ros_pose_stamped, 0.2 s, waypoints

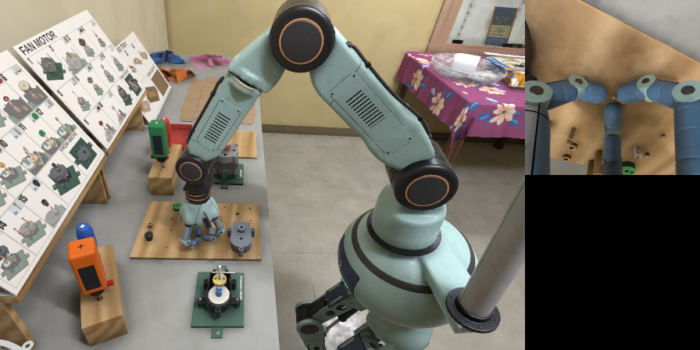R 443 -71 0, 0 1 -100, 100 -10 -1, 13, tips 0 -14 132, 12 7 132, -13 8 133. Base. Camera 357 527 671, -9 -80 -60, -100 5 8
pose: {position: {x: 0.4425, y: -0.0705, z: -0.0002}, orientation: {x: -0.741, y: -0.671, z: 0.000, w: 0.004}}
gripper: {position: 0.0128}
thumb: {thumb_x: 0.0000, thumb_y: -0.0144, thumb_z: 0.1322}
index: {index_x: 0.0125, index_y: 0.0068, index_z: 0.1321}
middle: {middle_x: -0.0125, middle_y: 0.0075, middle_z: 0.1327}
base: {forward: 0.0000, left: 0.0000, turn_left: 0.000}

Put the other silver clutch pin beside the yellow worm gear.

pose: {position: {x: 0.4425, y: -0.0707, z: -0.0002}, orientation: {x: -0.741, y: -0.671, z: -0.001, w: 0.003}}
gripper: {position: 0.0037}
thumb: {thumb_x: 0.0000, thumb_y: -0.0104, thumb_z: 0.1322}
index: {index_x: 0.0085, index_y: 0.0048, index_z: 0.1321}
middle: {middle_x: -0.0085, middle_y: 0.0045, middle_z: 0.1326}
base: {forward: 0.0006, left: 0.0001, turn_left: 0.000}
